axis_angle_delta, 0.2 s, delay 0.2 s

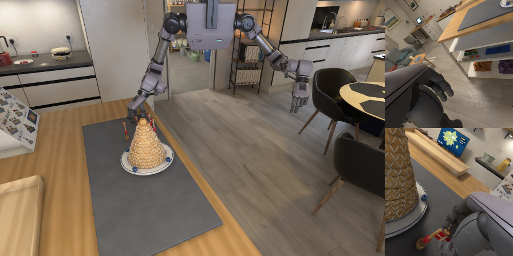R 401 -436 965, 13 4 -99, 55 -84 3, 22, tips 15 28 124, 22 66 126, 5 65 125, -11 40 66, -27 38 59. L 470 399 1035, 0 0 -100, -91 42 0, 42, tips 15 -19 124, 23 -76 125, 5 -75 125, -11 -40 66, -27 -38 59. Base. Camera 1496 -276 1583, -84 10 -53, 12 99 1

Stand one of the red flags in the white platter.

right position: 0.1 0.0 -1.0; rotation: -0.39 -0.91 0.16 0.1; gripper: 2.0; thumb: 0.0 0.2 0.0; index: 0.0 -0.3 0.0; middle: 0.0 -0.2 0.0; ring: 0.0 0.0 0.0; little: 0.0 0.0 0.0
left position: 0.0 0.0 0.0; gripper: 4.2; thumb: 0.0 0.0 0.0; index: 0.0 0.0 0.0; middle: 0.0 0.1 0.0; ring: 0.0 0.0 0.0; little: 0.0 0.0 -0.1
base: 0.0 0.0 0.0
